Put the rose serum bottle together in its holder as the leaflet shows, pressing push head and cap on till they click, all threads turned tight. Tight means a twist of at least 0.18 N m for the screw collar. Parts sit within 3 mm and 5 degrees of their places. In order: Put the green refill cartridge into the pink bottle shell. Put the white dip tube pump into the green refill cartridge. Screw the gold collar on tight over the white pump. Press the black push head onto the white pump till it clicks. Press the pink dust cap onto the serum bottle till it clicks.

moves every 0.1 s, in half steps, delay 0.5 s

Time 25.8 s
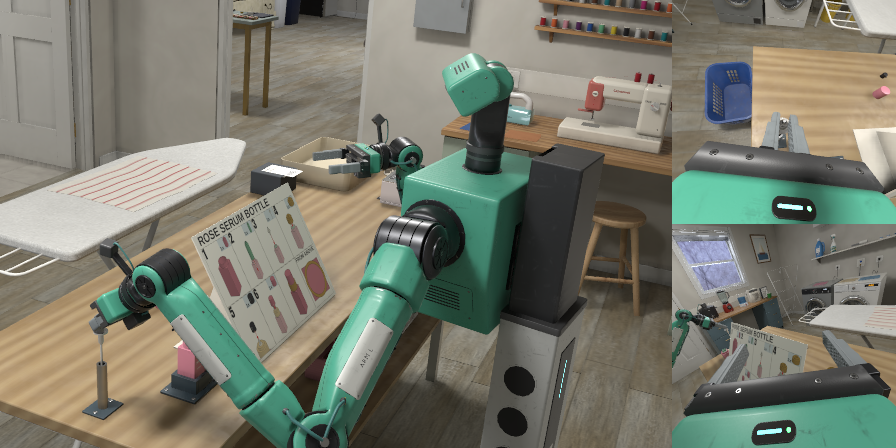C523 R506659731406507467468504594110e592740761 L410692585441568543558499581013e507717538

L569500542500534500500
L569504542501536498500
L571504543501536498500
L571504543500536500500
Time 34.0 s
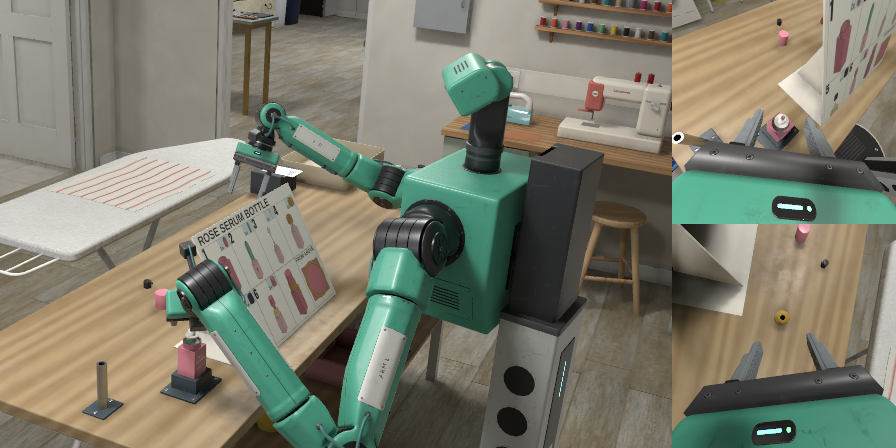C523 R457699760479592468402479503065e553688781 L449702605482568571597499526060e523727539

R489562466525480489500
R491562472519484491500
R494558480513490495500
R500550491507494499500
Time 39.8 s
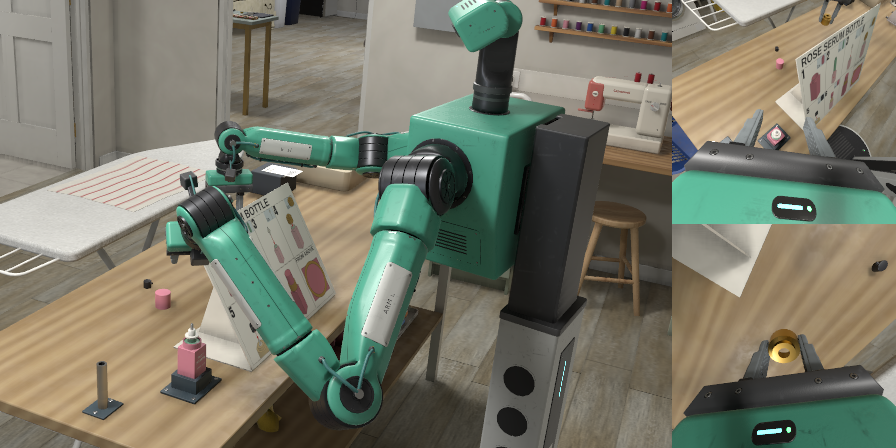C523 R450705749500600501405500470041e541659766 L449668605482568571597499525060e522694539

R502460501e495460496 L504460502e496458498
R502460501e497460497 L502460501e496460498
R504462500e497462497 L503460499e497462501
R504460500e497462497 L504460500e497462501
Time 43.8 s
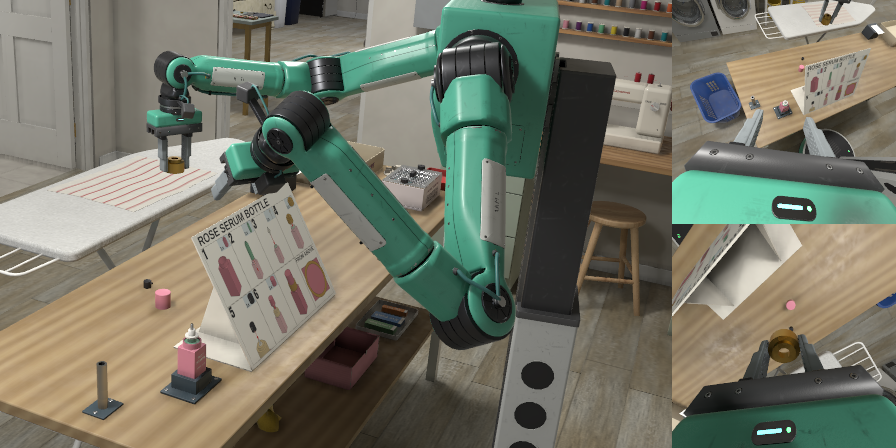C523 R423657683500600501424500435041e501611735 L478620550455568559579499561060e571645519

B500500570
B500500565
B500500559
B500500552
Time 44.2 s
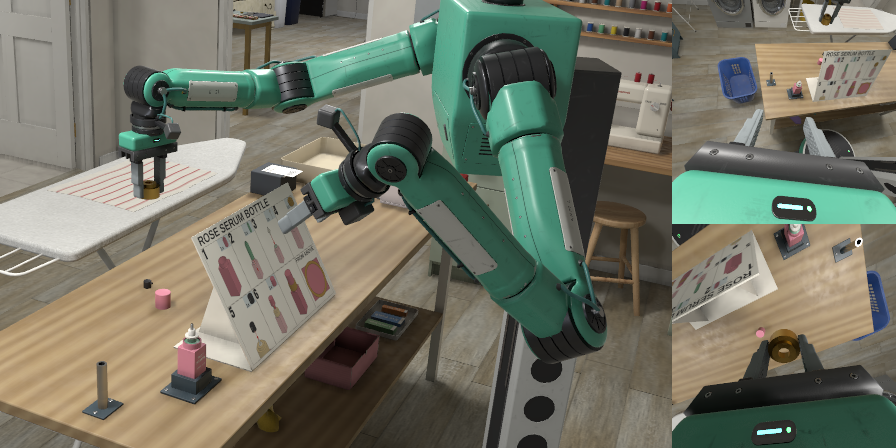C523 R420657640500600501442501419041e483611709 L505620524443568546562499578060e603645516

B500500544
B500500535
B500500525
B500500516
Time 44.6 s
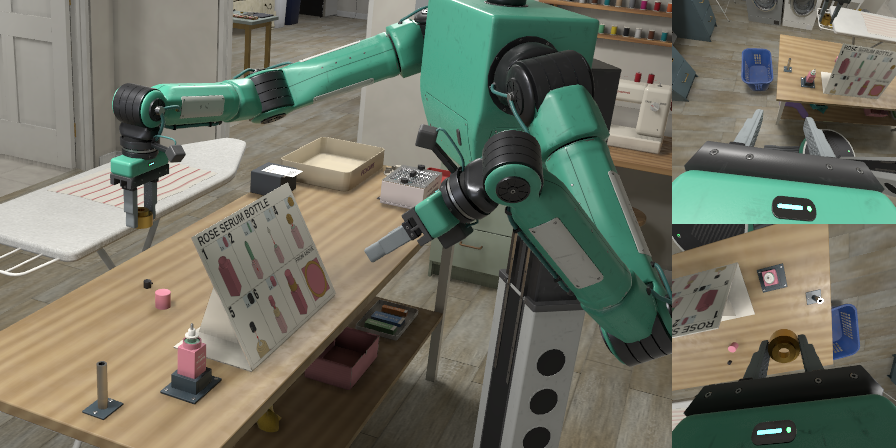C523 R426657604500600501459501409041e473611684 L533620508434567534545499589060e630645520

hold
R501498503
hold
hold
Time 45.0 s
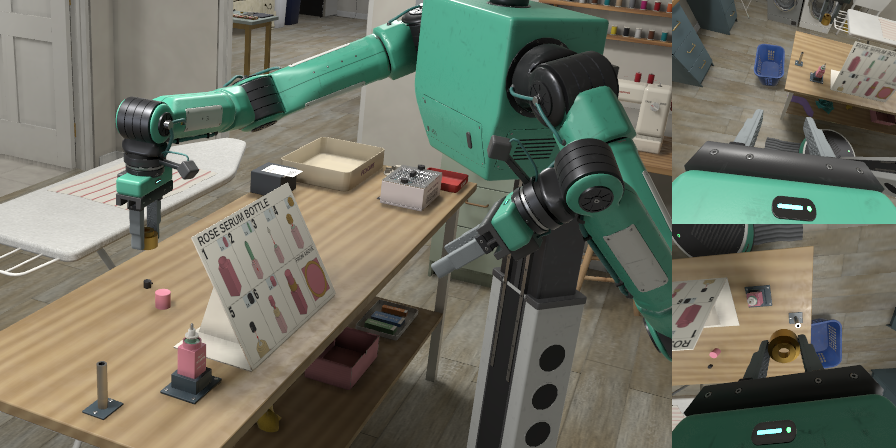C523 R432657585500600501470501405041e470611670 L549620502431567526535499594060e644645524

hold
R503480503
R505468509500496500500
R516498523500488500500
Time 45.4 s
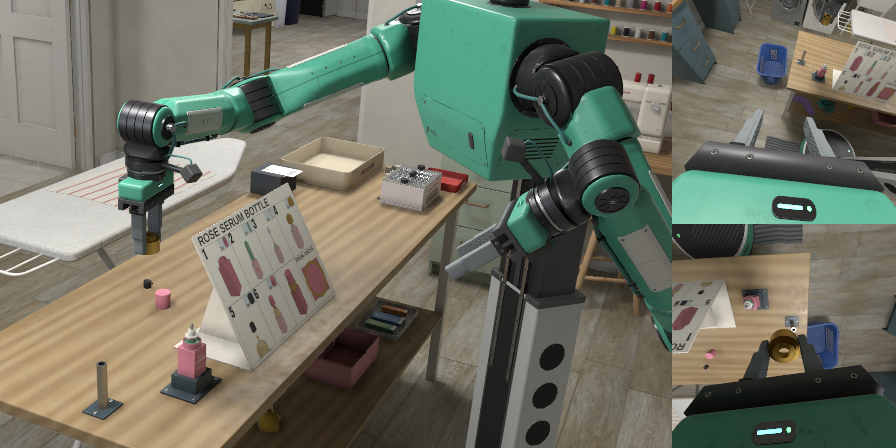C523 R432657583500600500471500404041e470611668 L550620501431568525534499594060e646645525

R527540537500478500500
R530570544500474500500
R530584544499474497500
R533590543499474497500e516552542
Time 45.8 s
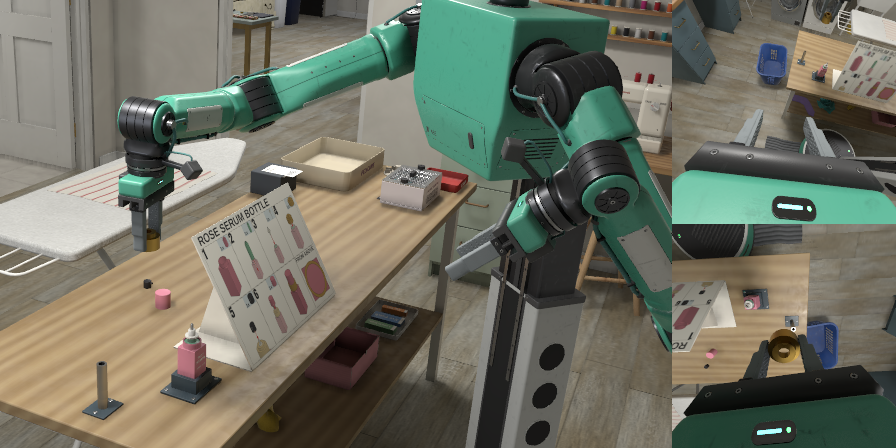C523 R433653584499600500472500404041e469610669 L550620501431568525534499594060e646645525

R534590542500472500500
R532590541500472500500
R531588543500474500500
R529584542500476500500
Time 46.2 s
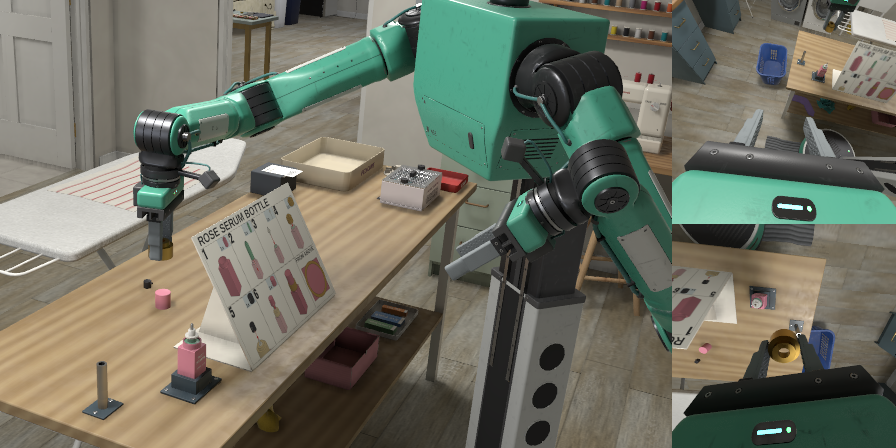C523 R439667592500600500490500401041e470618680 L550620501431568525534499594060e646645525

R526576536500478500500
R516558523500486500500
R508540512500494500500e514520502
R503518503
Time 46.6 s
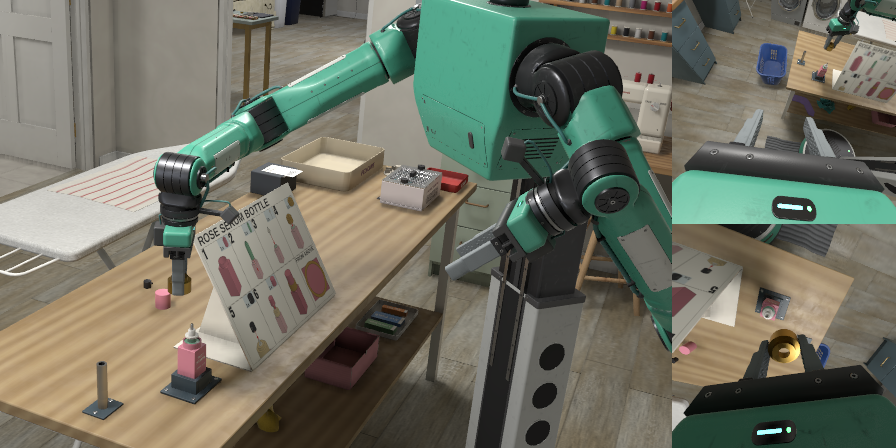C523 R446688601500600500511500401041e474628689 L550620501431568525534499594060e646645525

hold
R501498503
hold
hold
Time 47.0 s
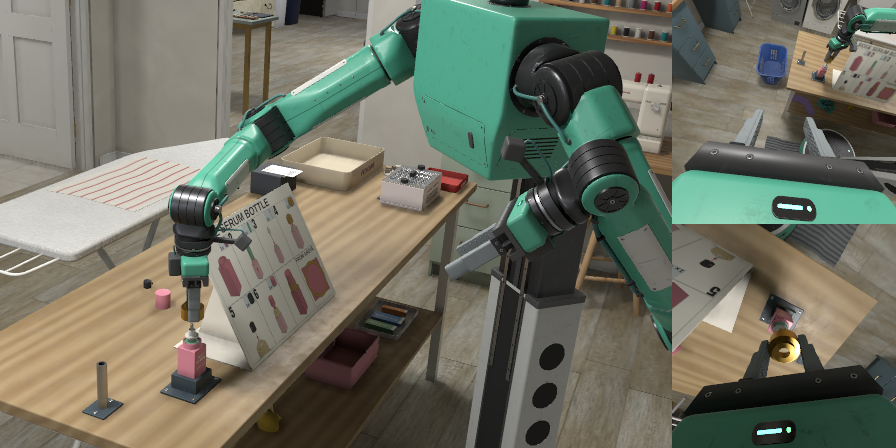C523 R449701606500600501522501402041e477633694 L550620501431568525534499594060e646645525

hold
R500500511
R499502517
R499502513
R500502504
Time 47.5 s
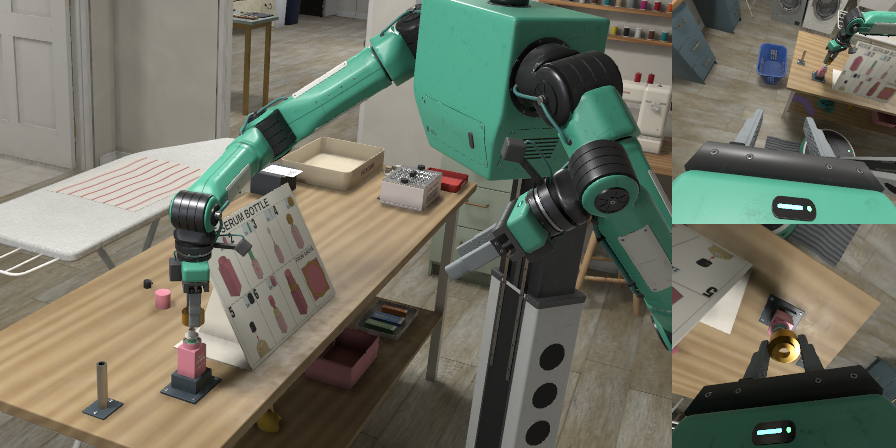C523 R449702606500600501522501403041e477634693 L550620501431568525534499594060e646645525

R501512503
R502522501
R502530501
R501532503
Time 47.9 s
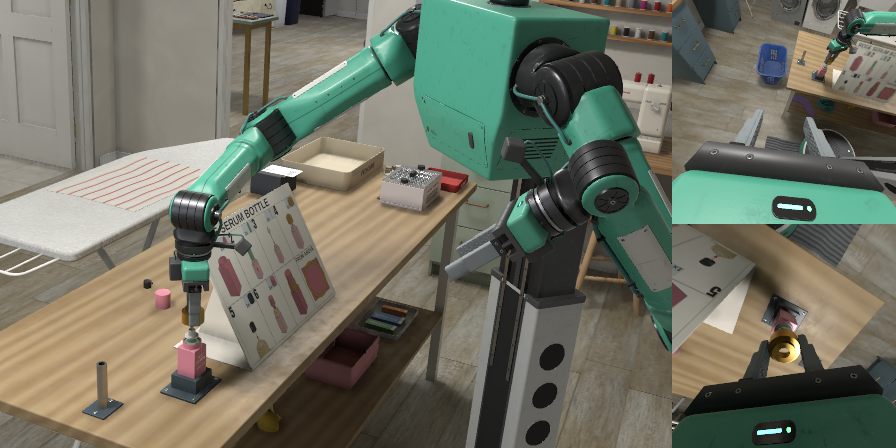C523 R449703608500600501522501402041e477634695 L550620501431568525534499594060e646645525

R500524504
R500516504
R501510503
R501508503
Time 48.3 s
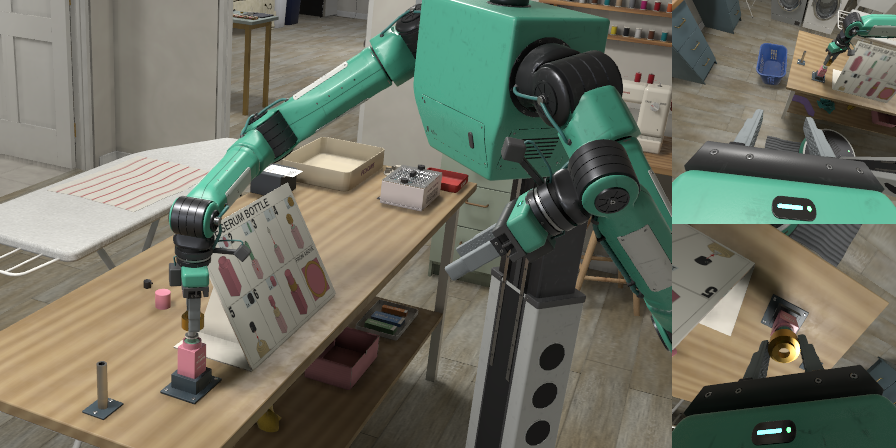C523 R449708607500600501522501402041e478635694 L550620501431568525534499594060e646645525

R501508503
R501506503
R501502503
hold
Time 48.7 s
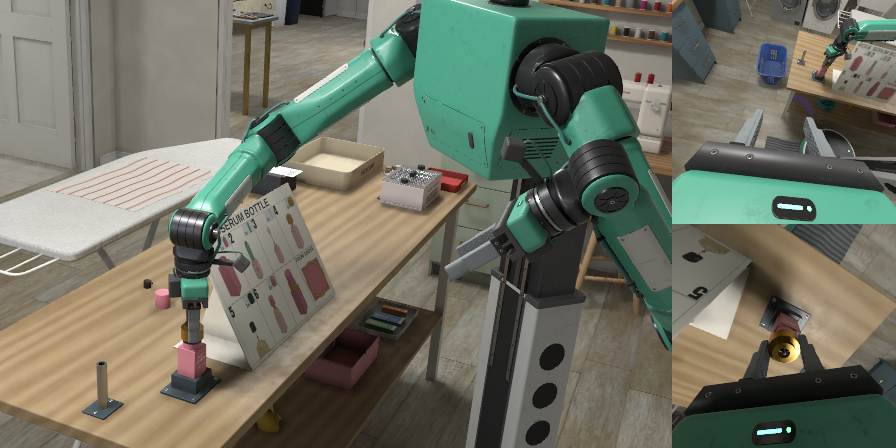C523 R449712608500600501522501403041e479636693 L550620501431568525534499594060e646645525

hold
R501500503498528499500
R501500503498560499500
R503502503500584500500e520524496
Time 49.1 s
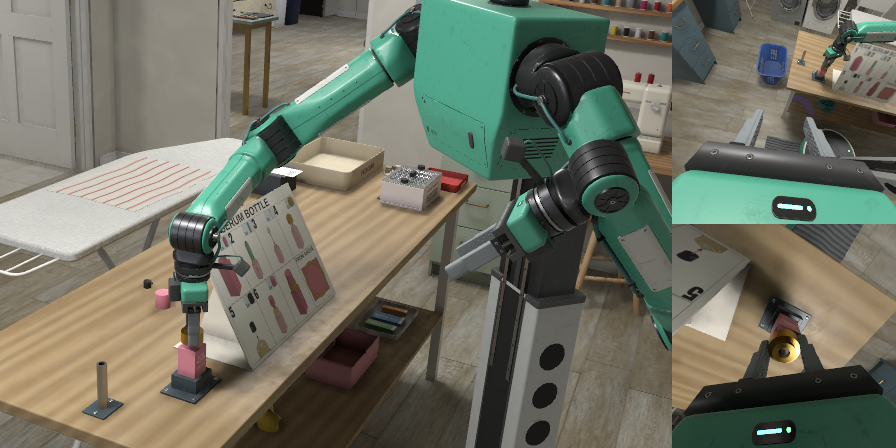C523 R449714608500600501522501402041e479637693 L550620501431568525534499594060e646645525

R504502502500600500500
R503502503500606500500
R501502503500606500500e526526492
R501502503500608500500
R503500503500608500500
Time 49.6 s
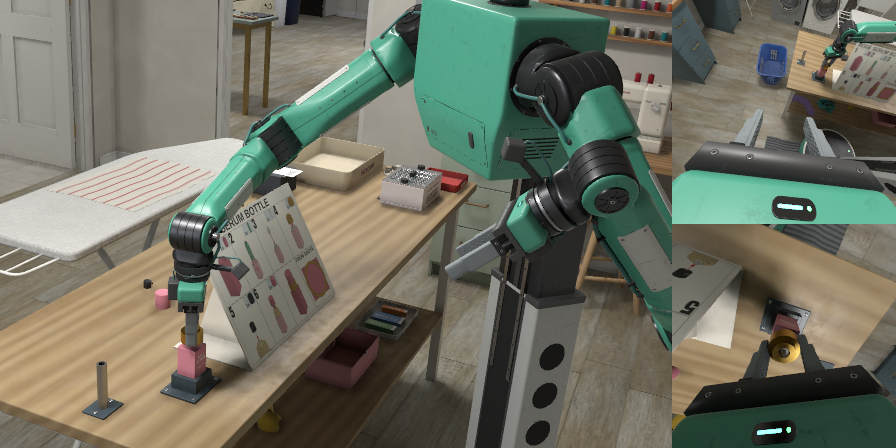C523 R449714608500600500492500400041e482639693 L550620501431568525534499594060e646645525

R503500503500608500500e530526487
R501500503500608500500
R501500503500608500500
R503500503500608500500e516514490
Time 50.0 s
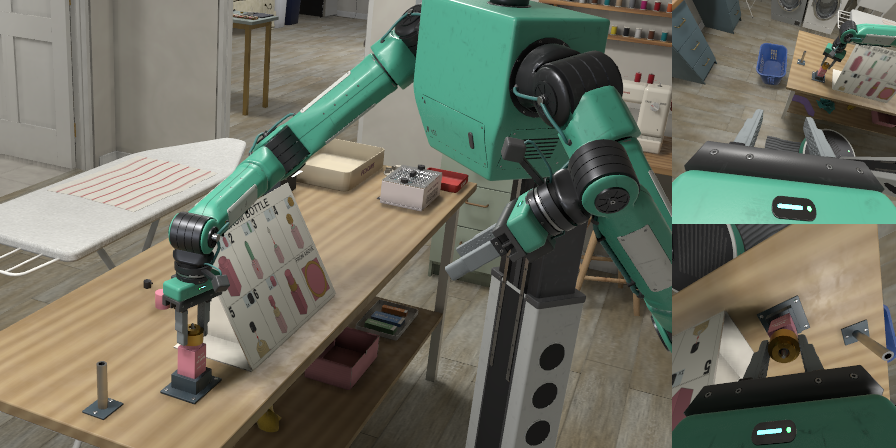C523 R449714607500600500423500436041e487645692 L550620501431568525534499594060e646645525

R502500505500608500500e510508493
R503502503501608498500e503502493
R503502503501606498500e495496496
R503500503501606498500e500500496
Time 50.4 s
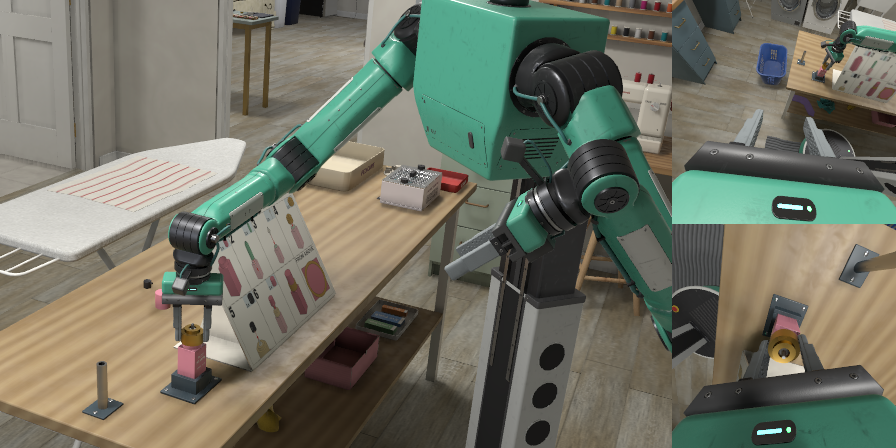C523 R449714607500600500401500513041e493650689 L550620501431568525534499594060e646645525

R503500503500608500500e502500495
R503502503500608500500e497496497
R503502503501608498500e498498495
R503502503499606497500e501502494
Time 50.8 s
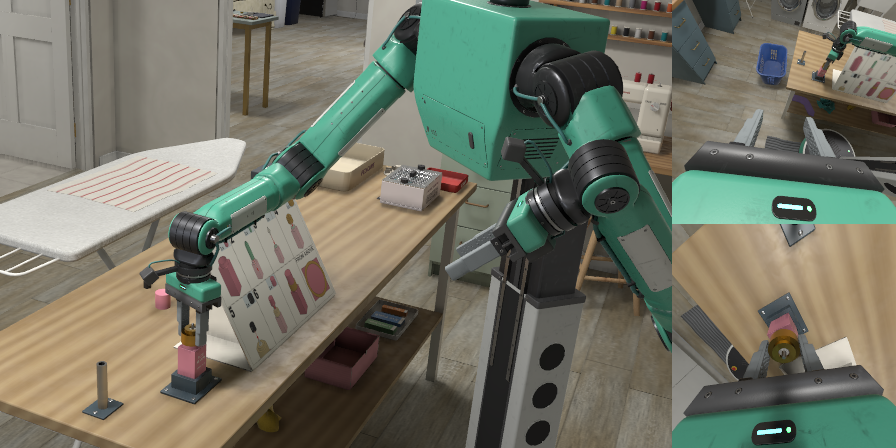C523 R449714607500600500443500582041e493651689 L550620501431568525534499594060e646645525

R503500503501606498500e501500494
R503500503501608498500e501500494
R501500503500608500500e500498496
R501500503500604500500
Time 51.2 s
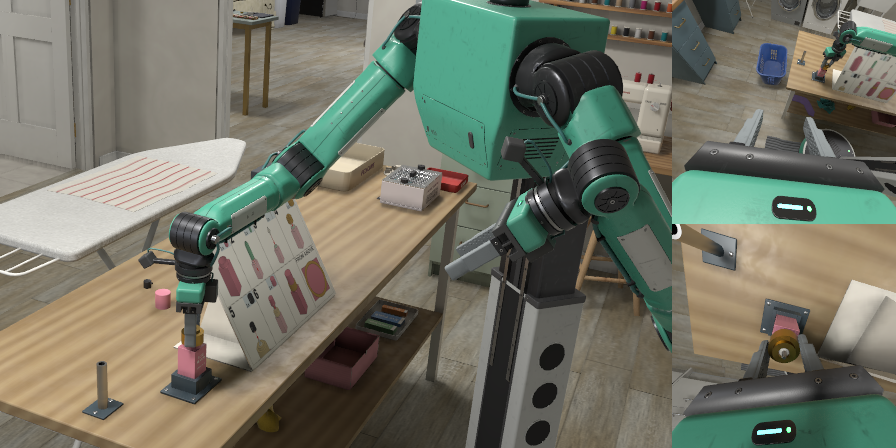C523 R449714608499600500521500598041e494651689 L550620501431568525534499594060e646645525

R501500503498584499500
R501500503500560500500
R501500503500532500500
hold
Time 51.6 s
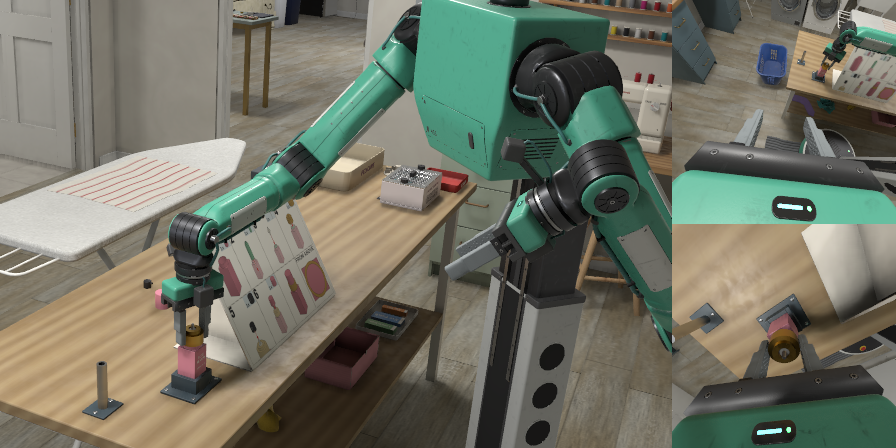C523 R449714608499600500586500552041e494651689 L550620501431568525534499594060e646645525

hold
R501500503498500499512
hold
R501500503500498500500
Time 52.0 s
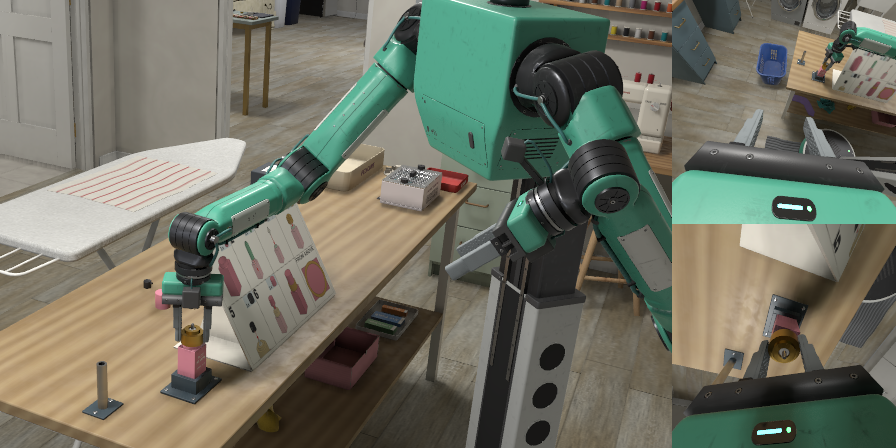C523 R449714608500600500600501498041e497654687 L550620501431568525534499594060e646645525

hold
R502496501500494500500
R502496501500466500500
R501498503500434500500
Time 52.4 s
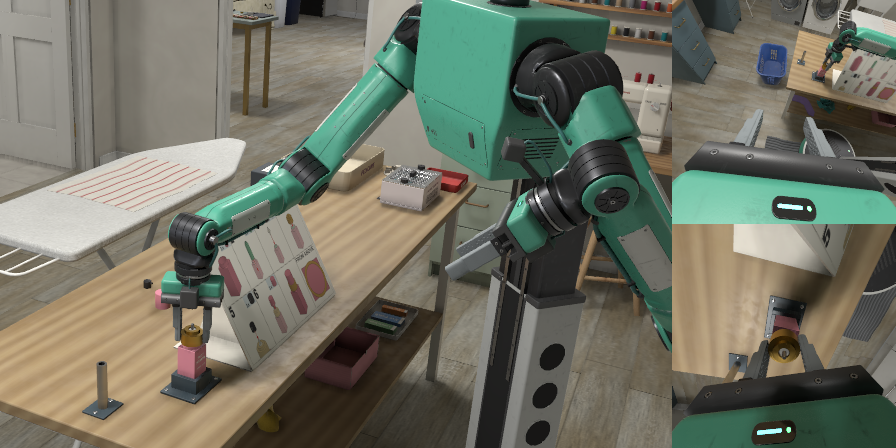C523 R449715608500600500600500496053e498654687 L550620501431568525534499594060e646645525

R501500503500412500500
R500498504499400502500
R500498504498394499500
R501498503498392499500
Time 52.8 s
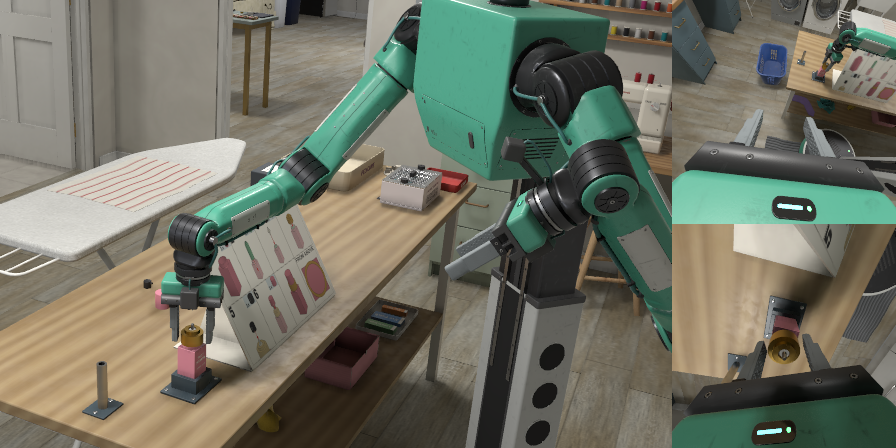C523 R449714608500600500600500502053e496653688 L550620501431568525534499594060e646645525

R502498501500394500500
R502498501500394500500
R501496503498394499500
R501498503498392499500
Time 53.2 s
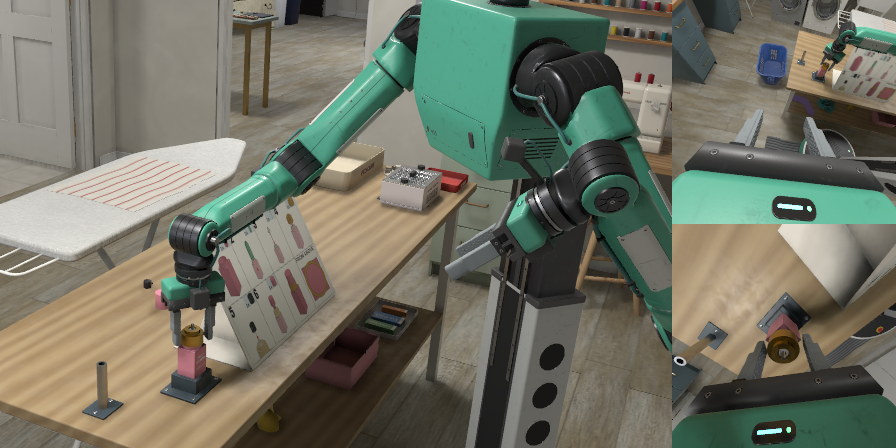C523 R449715608500600500576500565053e490648691 L550620501431568525534499594060e646645525

R501498503499392502500
R500498504499394502500
R501498503500394500500
R502498501500392500500e486482496
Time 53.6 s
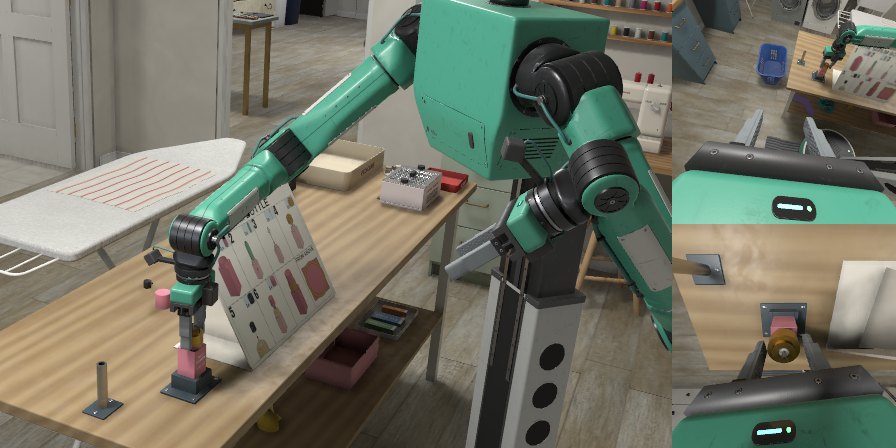C523 R449715607500600500504500600053e484642692 L550620501431568525534499594060e646645525

R502498501498392499500
R503498503500394500500
R500496504500394500500
R501498503500392500500
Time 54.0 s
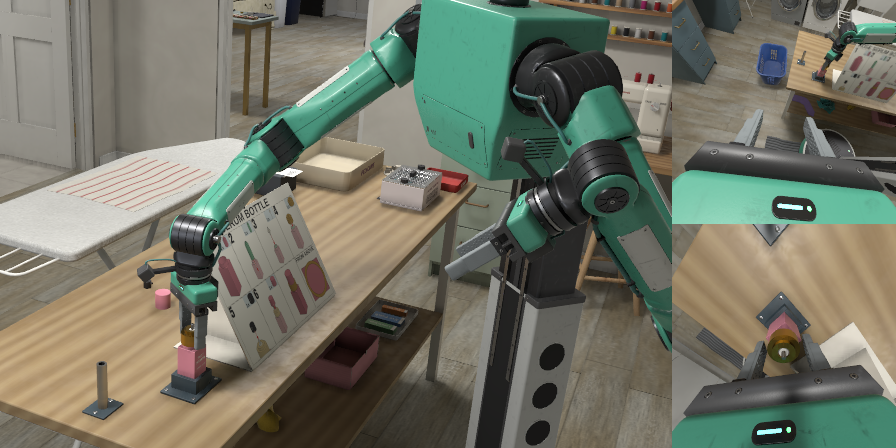C523 R449715608499600500430499571053e479637693 L550620501431568525534499594060e646645525

R501498503500392500500
R503498503500392500500
R501498503500394500500
R501498503500394500500
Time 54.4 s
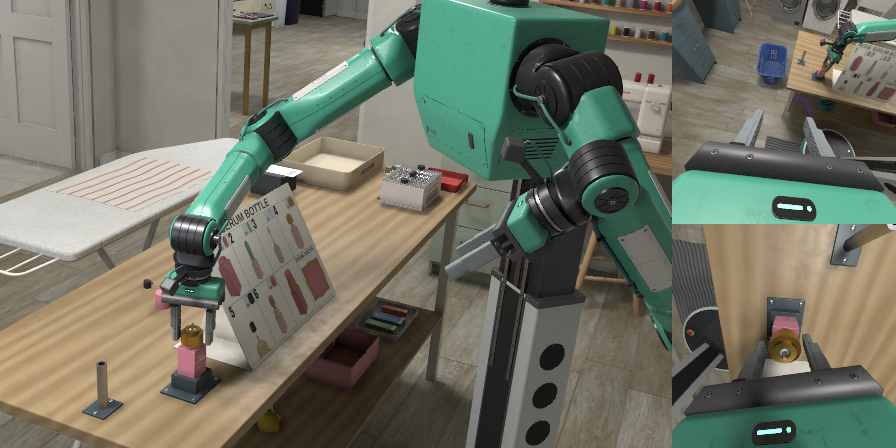C523 R449715608499600500400499497053e476632693 L550620501431568525534499594060e646645525

R501498503498392499500
R501498503500392500500
R501498503500392500500
R502498501500396500500e495490491
